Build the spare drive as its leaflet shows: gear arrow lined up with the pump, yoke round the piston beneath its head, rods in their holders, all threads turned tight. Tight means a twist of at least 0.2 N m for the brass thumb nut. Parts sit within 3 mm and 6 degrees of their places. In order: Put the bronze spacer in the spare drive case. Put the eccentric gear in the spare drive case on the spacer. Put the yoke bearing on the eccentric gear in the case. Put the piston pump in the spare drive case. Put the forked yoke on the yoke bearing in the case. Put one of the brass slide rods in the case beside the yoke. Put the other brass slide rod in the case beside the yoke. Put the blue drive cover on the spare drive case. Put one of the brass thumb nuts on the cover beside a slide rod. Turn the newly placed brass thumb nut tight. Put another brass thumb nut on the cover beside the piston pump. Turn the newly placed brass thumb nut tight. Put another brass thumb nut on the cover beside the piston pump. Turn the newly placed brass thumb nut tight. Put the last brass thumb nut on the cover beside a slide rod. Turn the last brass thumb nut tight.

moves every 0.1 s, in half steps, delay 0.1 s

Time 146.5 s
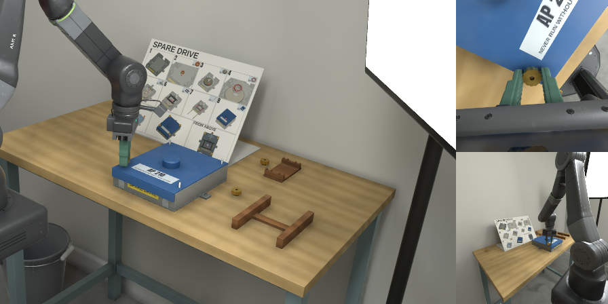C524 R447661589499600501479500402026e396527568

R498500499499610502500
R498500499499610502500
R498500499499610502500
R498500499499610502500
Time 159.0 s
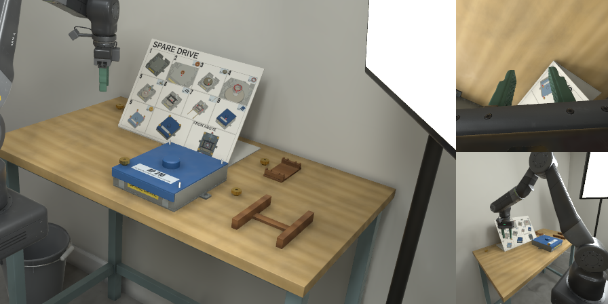C524 R416641675501600499476501597046e381539604

R473534613502420501500
R475534612502420501500
R475534612502420501500
R479536610503424500500
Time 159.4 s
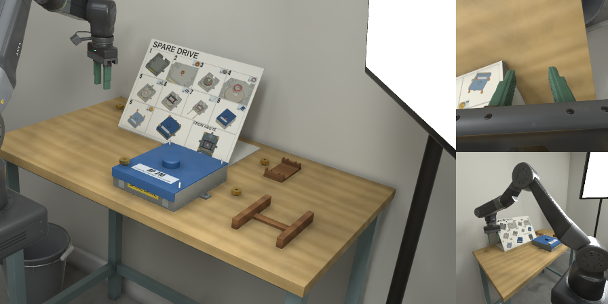C524 R410648700500600499424501565046e380555623

R493546599501434498500
R516554584500448500500
R541560557502470501500
R558560530503490500500
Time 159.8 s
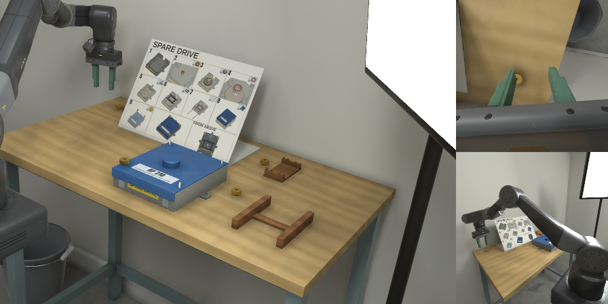C524 R410659721500600499403501525046e382576638

R555550515
R539536509
R522518502
hold
